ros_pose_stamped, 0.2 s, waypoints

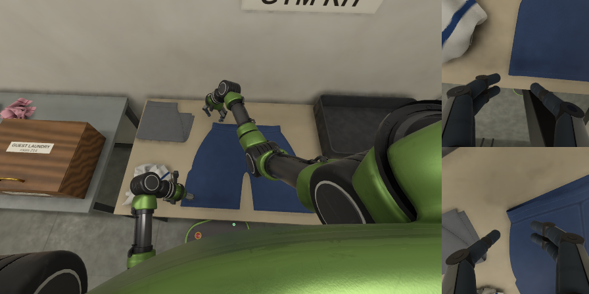R 661 -148 109, 0 0 -100, -60 -80 0, 49, tips 0 -34 145, 12 33 146, -12 33 146. L 288 107 108, 0 0 -100, -32 -95 0, 50, tips 0 34 146, 12 -33 147, -12 -33 147. Base. Head -16 64. Camera 93 -17 934, 42 -12 -90, -28 -96 0
right_pose: {position: {x: 0.6609, y: -0.1477, z: 0.1086}, orientation: {x: -0.948, y: 0.317, z: 0.000, w: 0.000}}
right_gripper: {position: 0.0494}
right_thumb: {thumb_x: 0.0000, thumb_y: -0.0340, thumb_z: 0.1452}
right_index: {index_x: 0.0115, index_y: 0.0326, index_z: 0.1463}
right_middle: {middle_x: -0.0115, middle_y: 0.0326, middle_z: 0.1463}
left_pose: {position: {x: 0.2883, y: 0.1071, z: 0.1084}, orientation: {x: 0.987, y: -0.163, z: 0.001, w: 0.001}}
left_gripper: {position: 0.0497}
left_thumb: {thumb_x: 0.0000, thumb_y: 0.0340, thumb_z: 0.1456}
left_index: {index_x: 0.0115, index_y: -0.0329, index_z: 0.1468}
left_middle: {middle_x: -0.0115, middle_y: -0.0329, middle_z: 0.1468}
base: {forward: 0.0000, left: 0.0000, turn_left: 0.000}
head: {pan: -0.279, tilt: 1.117}

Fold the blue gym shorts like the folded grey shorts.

right_pose: {position: {x: 0.6579, y: -0.1507, z: 0.0977}, orientation: {x: -0.948, y: 0.317, z: 0.000, w: 0.000}}
right_gripper: {position: 0.0500}
right_thumb: {thumb_x: 0.0000, thumb_y: -0.0342, thumb_z: 0.1453}
right_index: {index_x: 0.0115, index_y: 0.0329, index_z: 0.1462}
right_middle: {middle_x: -0.0115, middle_y: 0.0329, middle_z: 0.1462}
left_pose: {position: {x: 0.2889, y: 0.1021, z: 0.0970}, orientation: {x: 0.987, y: -0.163, z: 0.002, w: 0.001}}
left_gripper: {position: 0.0501}
left_thumb: {thumb_x: 0.0000, thumb_y: 0.0342, thumb_z: 0.1456}
left_index: {index_x: 0.0115, index_y: -0.0331, index_z: 0.1470}
left_middle: {middle_x: -0.0115, middle_y: -0.0331, middle_z: 0.1470}
base: {forward: 0.0001, left: 0.0001, turn_left: 0.000}
